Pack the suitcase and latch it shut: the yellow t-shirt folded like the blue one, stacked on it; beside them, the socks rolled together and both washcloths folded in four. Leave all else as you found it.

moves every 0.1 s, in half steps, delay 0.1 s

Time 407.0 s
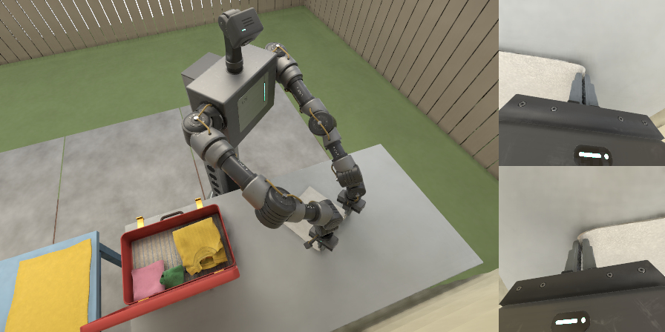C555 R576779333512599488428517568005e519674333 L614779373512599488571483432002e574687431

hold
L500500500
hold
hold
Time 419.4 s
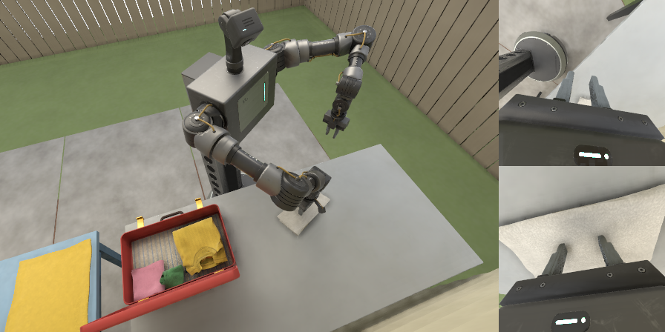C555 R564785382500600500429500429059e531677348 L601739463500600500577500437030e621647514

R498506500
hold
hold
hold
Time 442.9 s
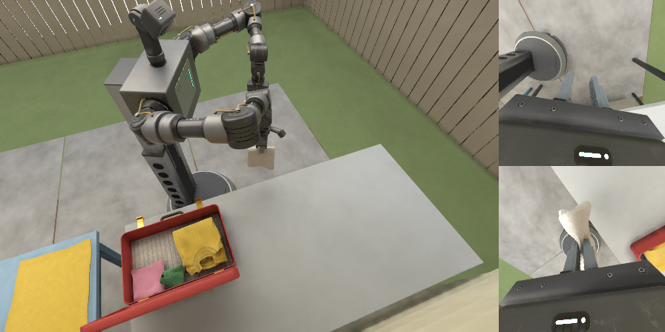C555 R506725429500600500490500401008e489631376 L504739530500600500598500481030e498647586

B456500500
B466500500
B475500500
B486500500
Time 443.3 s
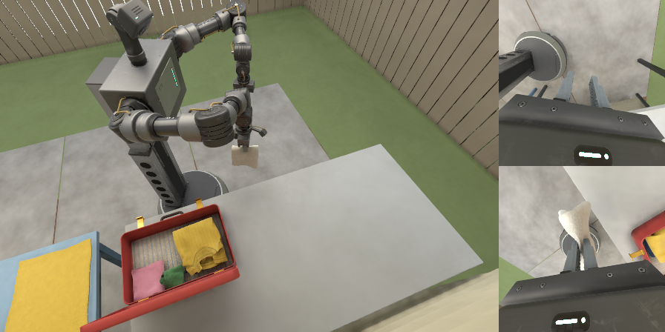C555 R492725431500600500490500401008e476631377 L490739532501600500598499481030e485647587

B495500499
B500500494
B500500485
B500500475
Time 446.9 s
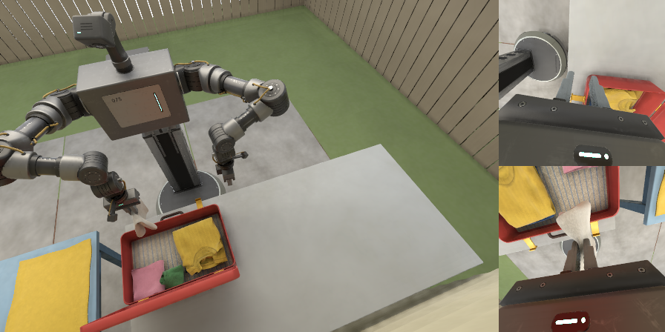C555 R383725354500600501405500469008e327631348 L474739397500600500523500403030e522647426

hold
hold
hold
hold
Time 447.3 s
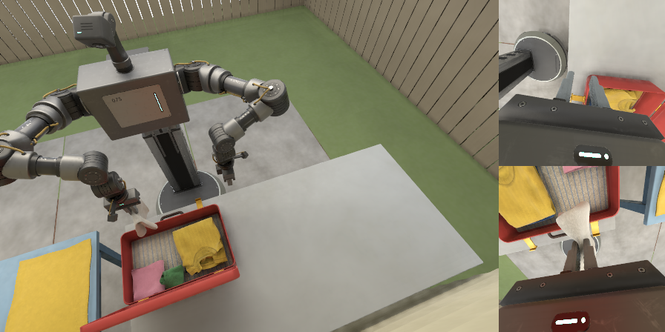C555 R383725354500600501405500469008e327631348 L474739397500600500523500403030e522647426

hold
hold
hold
hold
R491500492
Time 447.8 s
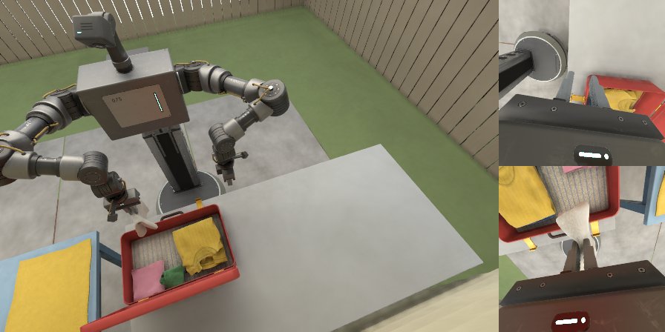C555 R383725354500600501405500469008e327631348 L474739397500600500523500403030e522647426

R481500484500502502500
R469500472499502504500
R460500462497500504500
R452502454497500504500
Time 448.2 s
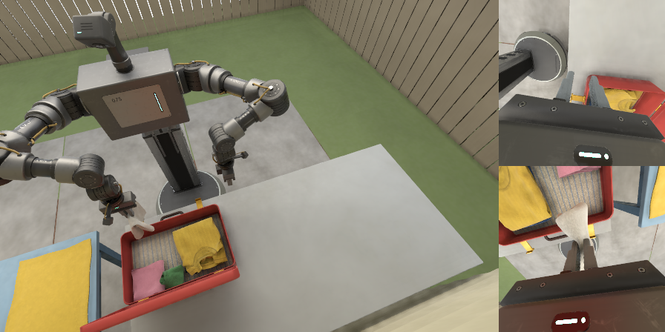C555 R379725350498600500405498469008e325631348 L474739397500600500523500403030e522647426

R446502451497500506500
R444504451499502508500
R444504451497500507500
R444506451497500506500
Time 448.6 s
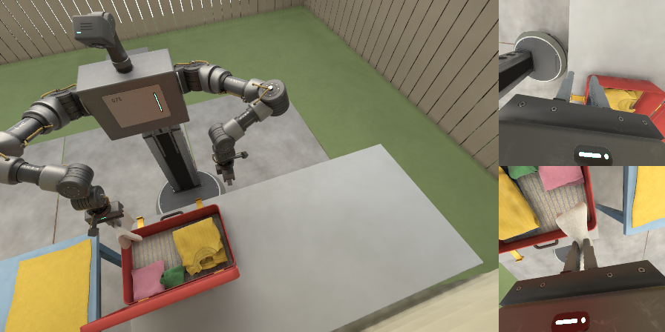C555 R368726340495600499405494468008e317631348 L474739397500600500523500403030e522647426

R444508453497500506500e471498503
R440514452497502507500
R438520450496502509500
R438530450496500509500
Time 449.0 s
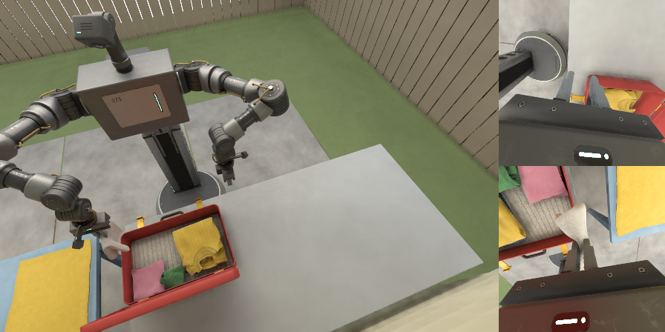C555 R355729329490599497406489468008e310632348 L474739397500600500523500403030e522647426

R443538455496500509500
R459548470496500509500
R475552483496500509500
R491554494497500507500
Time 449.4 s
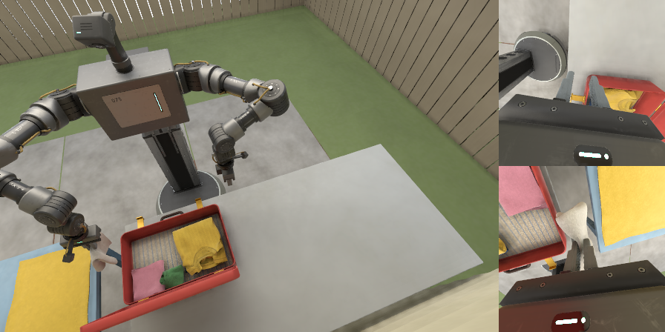C555 R346736322485599495406484468008e308637347 L474739397500600500523500403030e522647426

R498554498497502507500
R502546500
R500534500497500504500
R500518500
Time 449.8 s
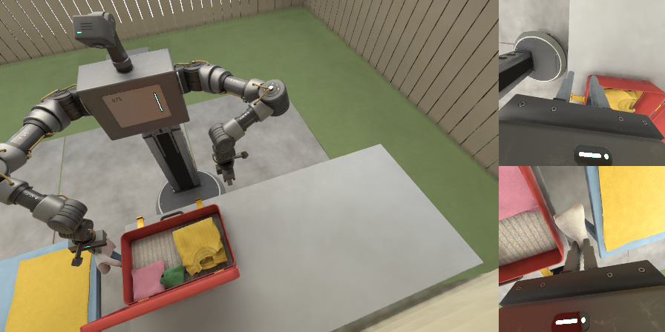C555 R346747322481598494407480469008e312645345 L474739397500600500523500403030e522647426

hold
hold
hold
R500498500500500502500
hold
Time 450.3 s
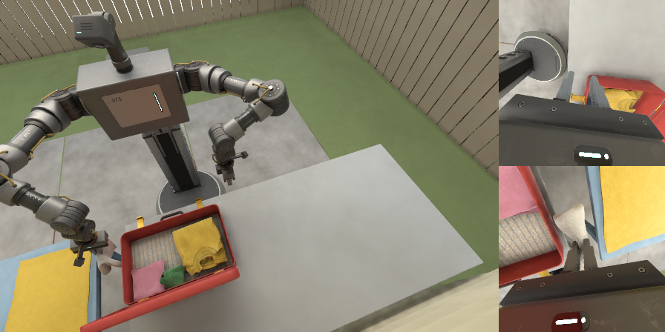C555 R346748322481598493407480469008e313645345 L474739397500600500523500403030e522647426

hold
R504502503
R507506503500500502500
R515510505499500504500
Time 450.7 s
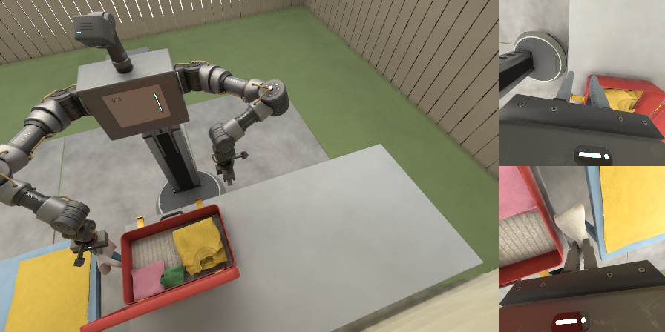C555 R346748322480598493407479469008e314646345 L474739397500600500523500403030e522647426

R519512506
R525516509499500506500e539510497
R528520511497500506500e543510498
R530520512497500506500
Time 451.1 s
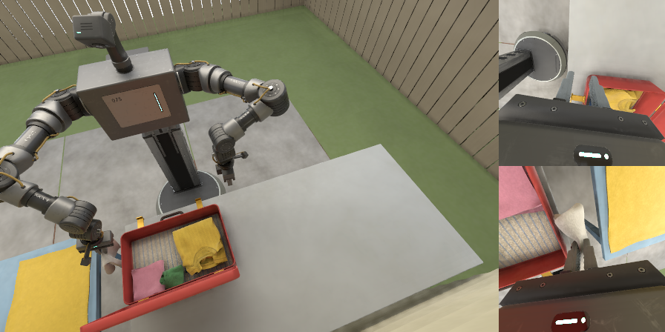C555 R350751323477597493408476469008e321648344 L474739397500600500523500403030e522647426

R529518509497500506500
R529518509499500506500
R531520510
R530518512499500504500
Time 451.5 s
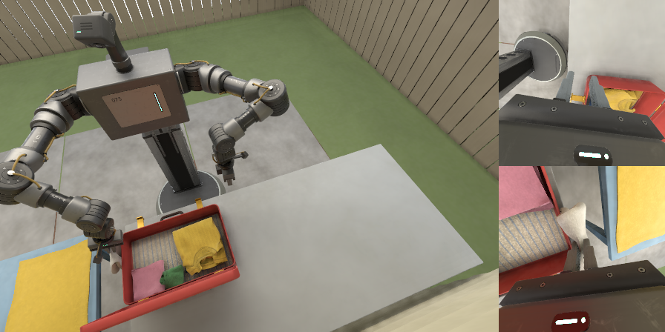C555 R356755326475596492409473469008e329651344 L474739397500600500523500403030e522647426

R530518512497500506500
R530518512
R531518510497500504500
R529518509499500504500
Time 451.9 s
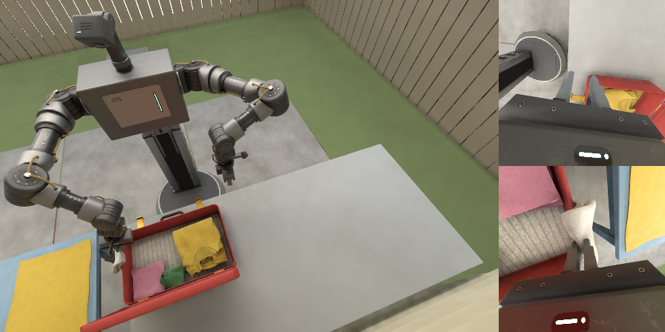C555 R363759328472596491409471469008e337655345 L474739397500600500523500403030e522647426

R531520510499498504500
R529522509499500504500
R528524511497500504500
R527522509
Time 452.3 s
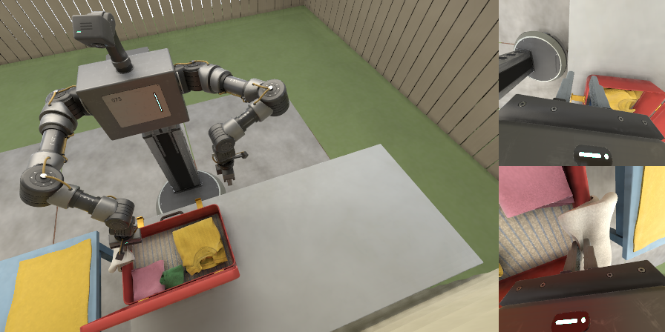C555 R369763330470595490410468469008e345660347 L474739397500600500523500403030e522647426

R527522509
R527524509500500502500
R527526509499500504500
R527526509
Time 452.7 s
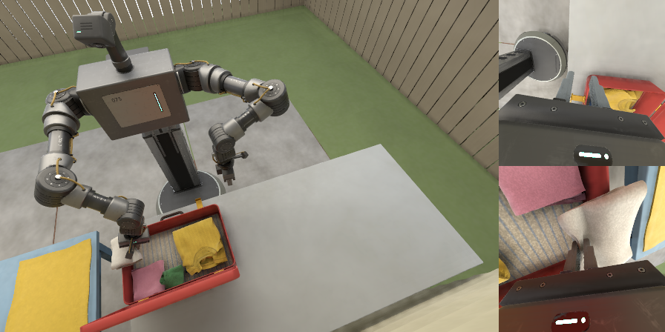C555 R374768331469594490411467469008e352664349 L474739397500600500523500403030e522647426

R528524511
R527522509500500502500
R526522511499500504500
R527522509497500506500
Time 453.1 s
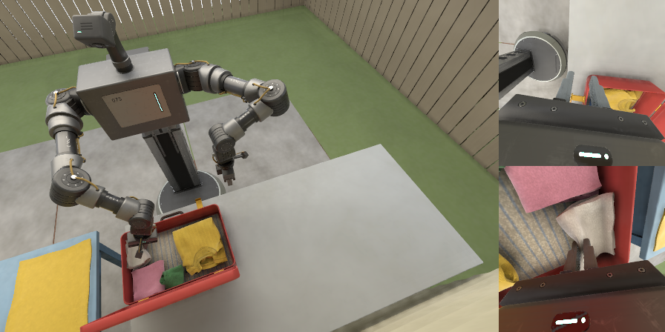C555 R380773333467594490411466470008e359669352 L474739397500600500523500403030e522647426

R529522509
R529520509497500506500
R528520511497500506500
R526518511497500507500
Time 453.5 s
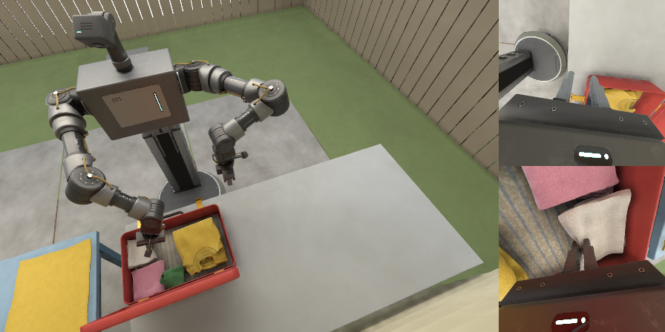C555 R386778335464593488412462470008e367675357 L474739397500600500523500403030e522647426

R523512508497500507500
R519506506497500507500
R513504505
R507502503499500504500
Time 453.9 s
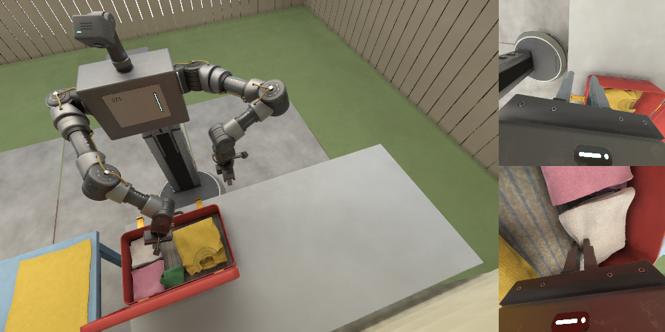C555 R390780337460591487414458471008e374679362 L474739397500600500523500403030e522647426

hold
hold
R498500500
hold
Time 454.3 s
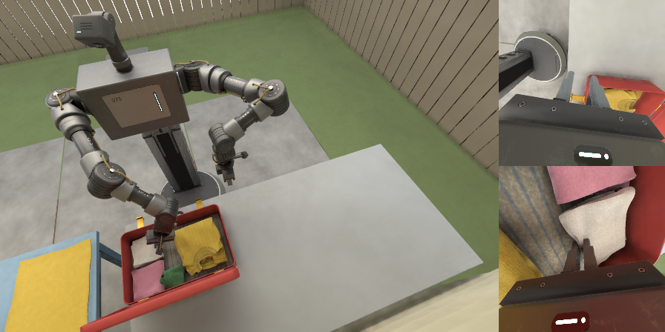C555 R391780337460590487414457471008e375679363 L474739397500600500523500403030e522647426

hold
R502500500
R504500501500500500505
R506500503500500498500
R507500503500500498514
R508500501501500496500
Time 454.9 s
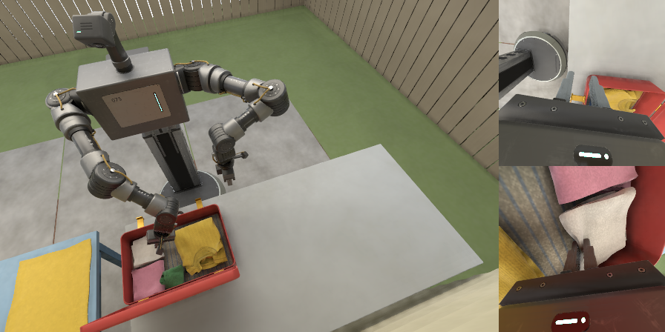C555 R391780337460591487414458471013e375679363 L474739397500600500523500403030e522647426

R507500503501500494500
R513500505504500489500
R519500508505500485503
R523500508505500483500
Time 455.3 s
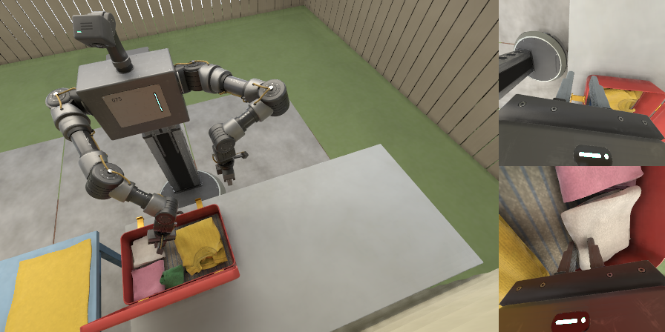C555 R394780338466593489412464470025e372678361 L474739397500600500523500403030e522647426

R523498508505500483500
R519496506505500485500
R513494505505500487500
R509492504504500491500
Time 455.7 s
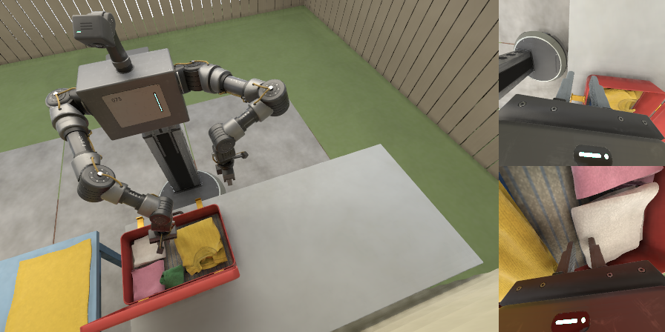C555 R398780340476597492408475469025e367676357 L474739397500600500523500403030e522647426

R506488503503500493504
R504484503503500493500e484478487
R504480501503500494500
R504478501501500494500
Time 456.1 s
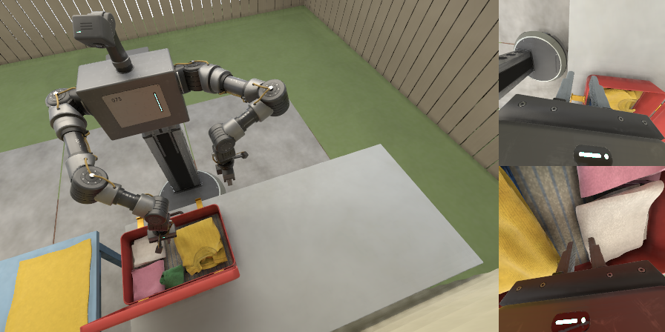C555 R399777340482598494407481468029e365672355 L474739397500600500523500403030e522647426

R502480502501500494500
R500484500
R500488500502500498500
hold
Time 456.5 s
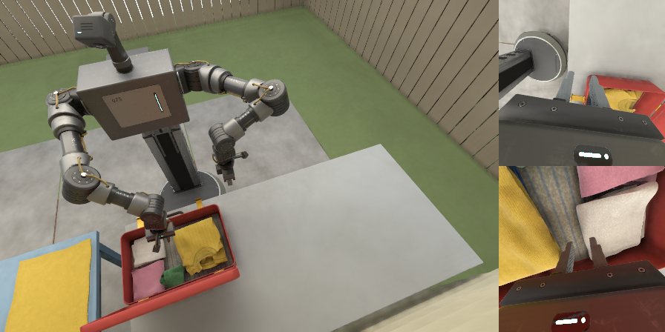C555 R400774340485599494407484468029e362669353 L474739397500600500523500403030e522647426

hold
R500500500
hold
hold
R500488500499502496503
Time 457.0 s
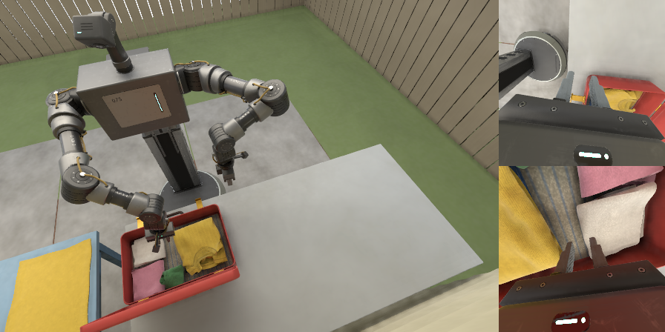C555 R400773340485599495407484468029e362669353 L474739397500600500523500403030e522647426

R502476498497504493509
R505460497496506489500
R505450495495508485506
R508438491493510482500
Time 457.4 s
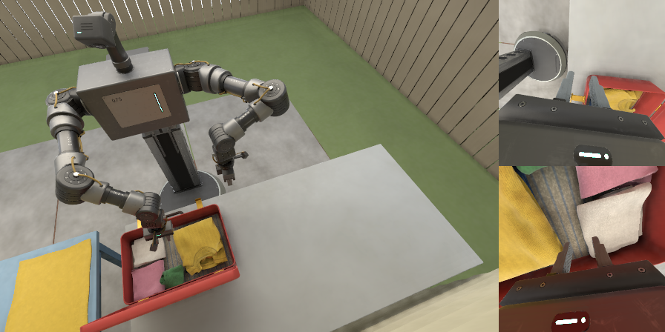C555 R401767340490599493405488471044e356664350 L474739397500600500523500403030e522647426

R510432490492512480507
R510430488492514480500
R511430486489516482504
R512430482489518484500
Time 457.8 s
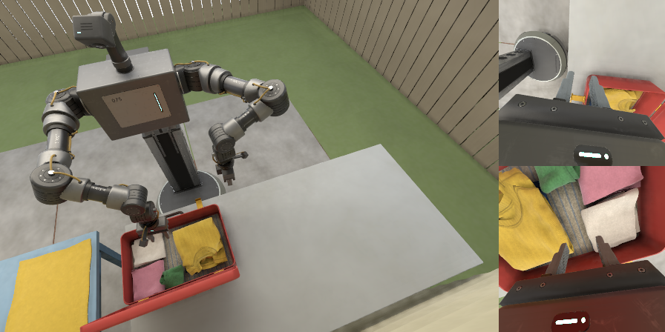C555 R402756338501599488402499479051e348657348 L474739397500600500523500403030e522647426

R512432480488522488505
R515434474488524488500
R515436472488524490505e497460504
R516438470488524490500e501456506
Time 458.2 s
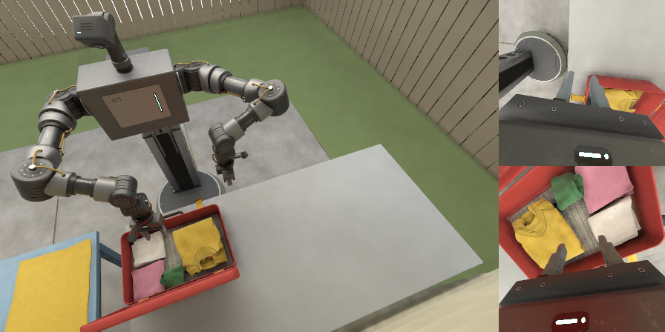C555 R405742334509597479401507493060e344649347 L474739397500600500523500403030e522647426

R518438469488524490503e505462507
R516446468488522490500e505470507
R516454470489520492500e505480505
R511464476491516492500e505482505
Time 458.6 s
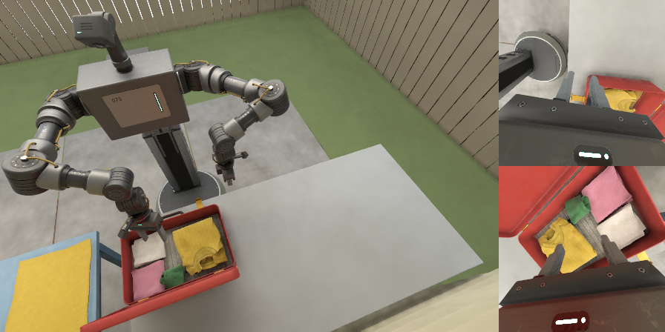C555 R409729327512594468402516510068e344641348 L474739397500600500523500403030e522647426

R509476483495510495500e504490503
R504488491496504497500e504494503
hold
hold
